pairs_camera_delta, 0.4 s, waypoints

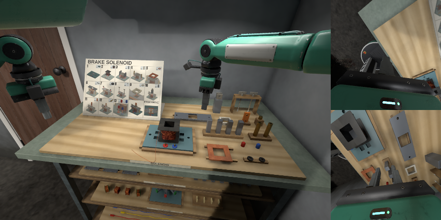R 162 -23 611, 0 87 50, 39 -46 80, 32. L -401 16 510, 0 86 51, 75 -34 56, 0. Base. Camera 448, 0 -86 -50

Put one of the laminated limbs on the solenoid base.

R: position x=+21 y=+39 z=+9 rotation rx=+0.4 ry=-13.3 rz=-7.7 | L: position x=+0 y=+0 z=+0 rotation rx=-0.2 ry=+0.1 rz=-0.4 | base forward=+0 left=+0 turn_left=+0.0
